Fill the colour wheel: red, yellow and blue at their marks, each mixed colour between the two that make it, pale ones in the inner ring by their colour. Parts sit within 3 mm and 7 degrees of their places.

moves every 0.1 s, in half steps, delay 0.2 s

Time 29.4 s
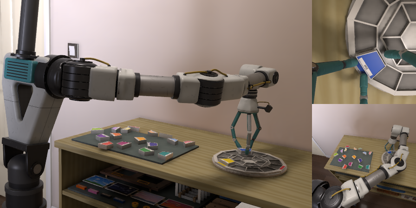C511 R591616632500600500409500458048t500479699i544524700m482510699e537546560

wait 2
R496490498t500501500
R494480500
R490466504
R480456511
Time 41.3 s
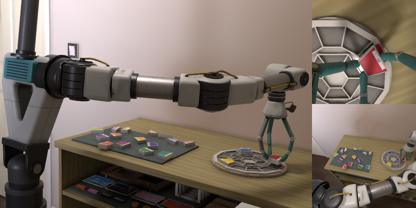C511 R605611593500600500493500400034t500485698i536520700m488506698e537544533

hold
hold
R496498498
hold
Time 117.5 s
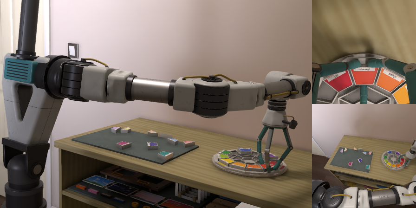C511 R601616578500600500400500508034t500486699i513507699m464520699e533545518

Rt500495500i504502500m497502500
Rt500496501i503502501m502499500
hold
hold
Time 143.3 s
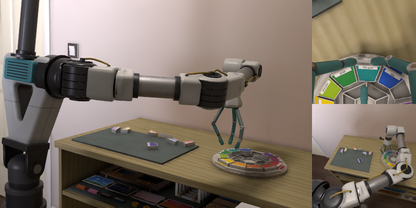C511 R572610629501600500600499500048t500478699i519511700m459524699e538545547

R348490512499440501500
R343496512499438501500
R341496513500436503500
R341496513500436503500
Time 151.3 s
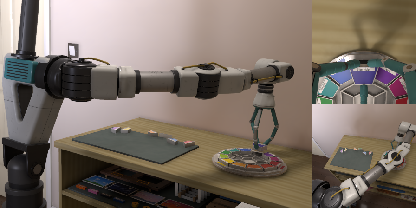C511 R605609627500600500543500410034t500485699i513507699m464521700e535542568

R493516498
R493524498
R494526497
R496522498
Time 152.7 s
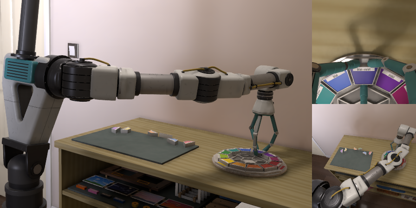C511 R605616627500600500543500410034t500485699i513507699m464520700e535545568

hold
Rt500494500i505503500m495503500
Rt500495500i504502499m492505500
Rt500495500m491505500
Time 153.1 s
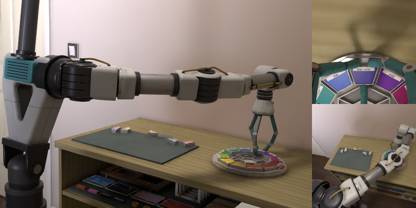C511 R604616627500600500543500410036t500484699i514507699m464521700e535545567

Rt500498500i504503500m497502500
Ri503502501m501499500
Rt500499501m503498500
hold
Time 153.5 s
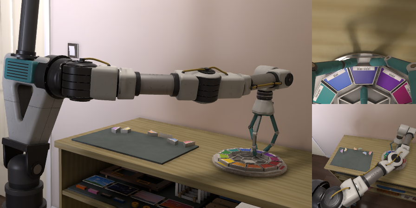C511 R604616627500600500543500410049t500479699i518510699m457525700e535545567

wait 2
R496490498m500500499
R494480500
R489468503
R477458508
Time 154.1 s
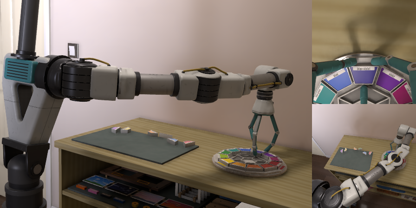C511 R604615627500600500543500410048t500478700i520511699m459523700e535545567

R451456522500504500500
R424456539500508500500
R391468557500514500500
R368478571500516500500e503502486
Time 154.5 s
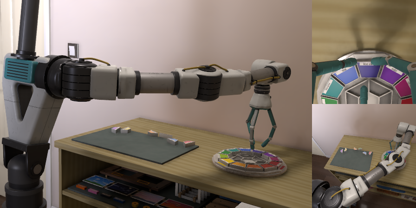C511 R598609630500600500542500409048t500478700i520511699m459523699e536543564

R354490579499518501500
R348494581500518503500
R345496584500518503500
R345498584501518501500
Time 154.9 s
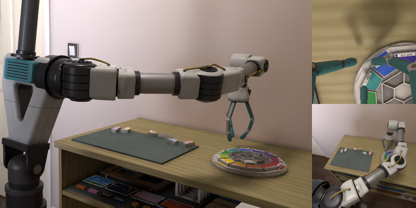C511 R580606641501600500534499406048t500478700i520511699m459523699e537543562

R345496584501518501500
R347498583501518501500
R347498583499518501500
R347498583499518501500
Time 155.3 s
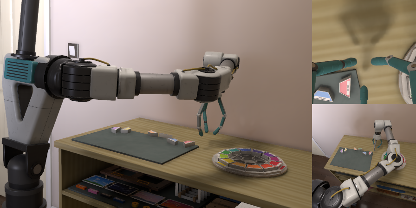C511 R554606655501600500524500403048t500478700i520511699m459523699e536544567

R347498583500518500500
R348500581501520501500
R351506581501518501500
R358512577501518501500
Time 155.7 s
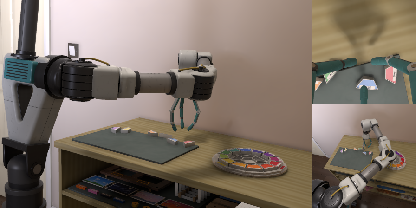C511 R529606669501600500514500401048t500478700i520511699m459523699e532545579

R378518567500514500500
R403520552500512500500
R437518533
R466514516
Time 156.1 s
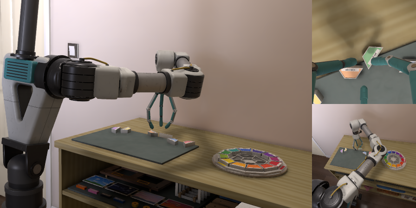C511 R505609682500600500503500400048t500478700i520511699m459523699e524547596

R486508505
hold
hold
hold
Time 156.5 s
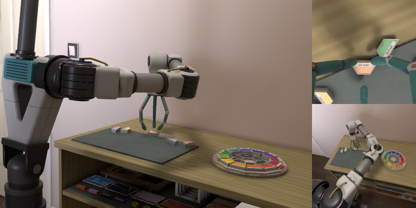C511 R501611684500600500502500400048t500478700i520511699m459523699e522549599

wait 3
R500498500
hold
hold
R497496500
hold
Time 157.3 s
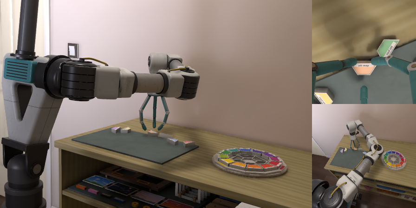C511 R502612685500600500502500400048t500478700i520511699m459523699e523549598

hold
R497508500500502500500
R497520500
R497528500
R497524500
R497514500
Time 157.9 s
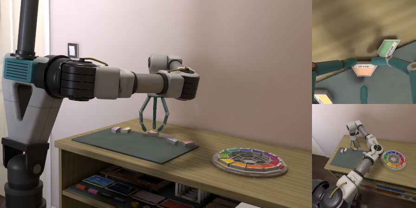C511 R501613685500600500501500400048t500478700i520511699m459523699e522549599

hold
hold
hold
hold
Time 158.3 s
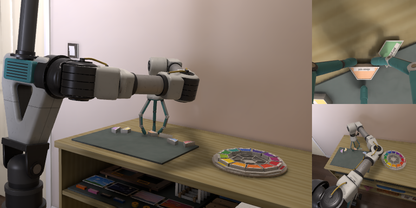C511 R501616685500600500501500400048t500478700i520511699m459523699e522551598

Rt500506500i495497500m507496500
hold
Rt500505500i495498500m507496500
Rt500502500m506496500
Rm506496500
Rm506497500
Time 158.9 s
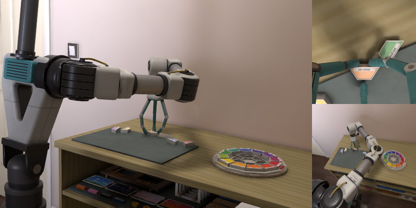C511 R501616685500600500501500400036t500484700i515508699m466520699e522551598

Rm505497500
Rm504498500
hold
Rm504498500
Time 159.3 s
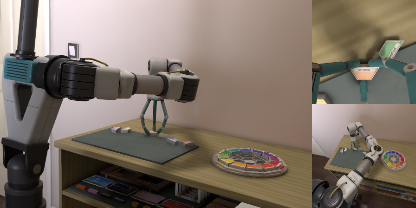C511 R501616685500600500501500400029t500485700i514508699m473515699e522551598

Ri499499500m506497500
Ri498499500m507497500
Ri497499500
Rt500501499i496500500m506497498
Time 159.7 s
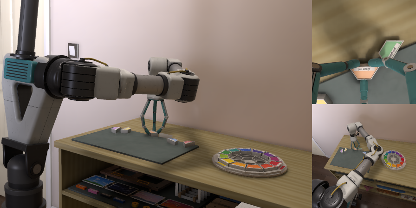C511 R501616685500600500501500400028t500484700i514507700m474515700e522551598

R497488500t500502499i495501499m505497498
R497470500i495502499m503498498
R499450496t500503500i494503498
R504440490
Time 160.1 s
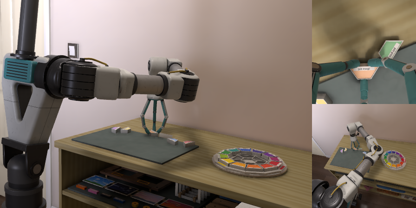C511 R501616685500600500501500400027t500484699i513507700m475515700e522551598

R507446487
hold
hold
hold
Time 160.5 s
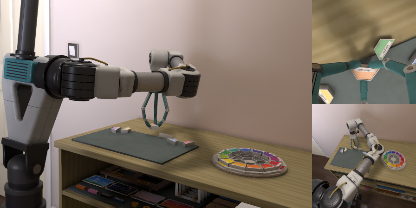C511 R503607683500600500501500400027t500486699i512510699m473515700e523547598

hold
R502496493500504500500
R510496485500510500500
R529496464500524500500
R551498440500538500500
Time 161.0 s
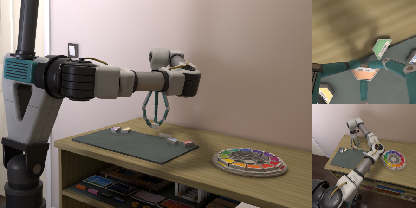C511 R503606683500600500501500400027t500486699i512510699m473515700e523546597

R576498414500554500500
R593498395500566500500e548500388
R603496385500574500500
R606496379499578499500
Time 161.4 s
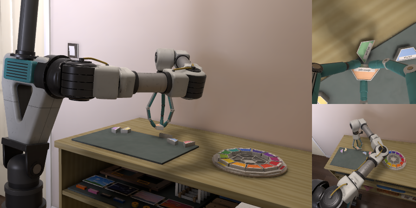C511 R510606675500600500482500402027t500486699i512510699m473515700e528547588

R606498379499580499500
R608498378497580500500
R608498378499580501500
R608496378500578500500
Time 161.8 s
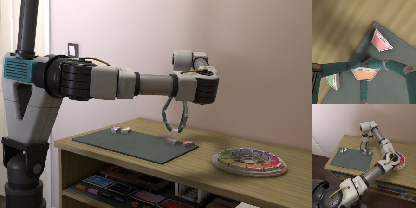C511 R528606656500600500442500418027t500486699i512510699m473515700e535547567

R608496378499578499500
R606496379499578499500
R606498379499580499500
R608496378499580499500
